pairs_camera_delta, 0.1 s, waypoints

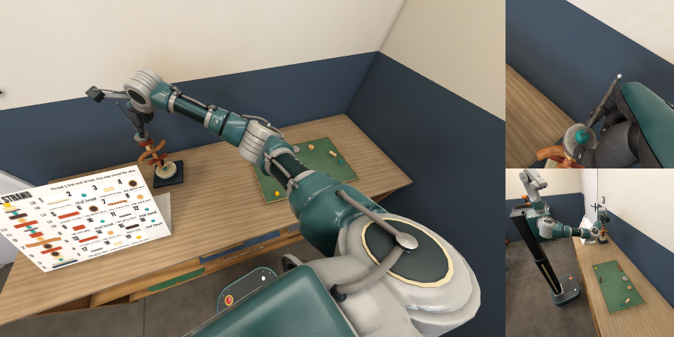R -398 -132 591, -28 70 65, -59 -66 46, 15, tips 15 26 125, 15 68 126, 7 43 72, -10 41 65, -21 40 58. Base. Head -28 55. Camera 687, 0 -57 -82

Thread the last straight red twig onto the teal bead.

position x=+29 y=-20 z=-1 rotation rx=+0.0 ry=-0.3 rz=+0.3 grip=+1 thumb thumb_x=+0 thumb_y=+0 thumb_z=+0 index index_x=+0 index_y=+0 index_z=+0 middle middle_x=+0 middle_y=+0 middle_z=+0 ring ring_x=+0 ring_y=+0 ring_z=+0 little little_x=+0 little_y=-1 little_z=+1 | base forward=+0 left=+1 turn_left=+0.0 | head pan=+0.1 tilt=+0.0
